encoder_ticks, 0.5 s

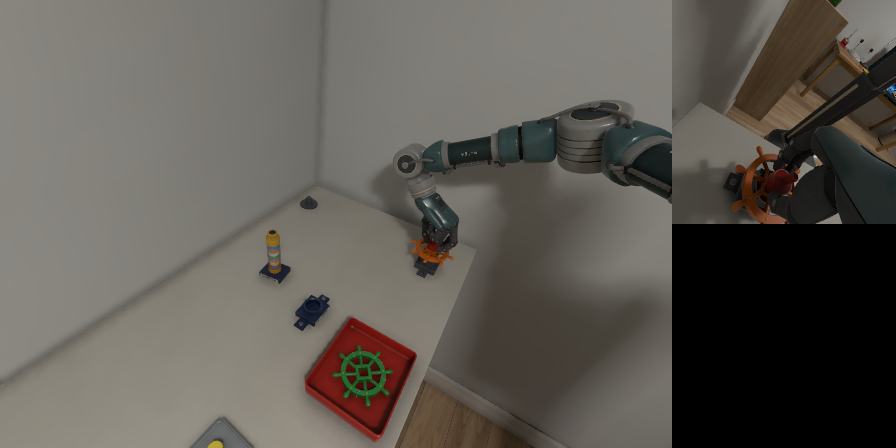R joints 34 89 -61 67 -73 102 11, 244 -599 83, -1 0 -100, -81 59 1, 22, tips 15 29 124, 24 65 125, 6 67 125, -10 41 57, -22 41 52. Torso joints 704. Base. Camera 493 11 567, 1 -80 -60, -100 -6 7
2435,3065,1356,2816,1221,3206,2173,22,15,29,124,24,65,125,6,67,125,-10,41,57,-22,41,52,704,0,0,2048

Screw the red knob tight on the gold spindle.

2384,3180,1188,2795,1764,2910,2593,7,16,42,120,23,58,123,6,59,122,-11,42,56,-21,41,52,704,0,0,2048
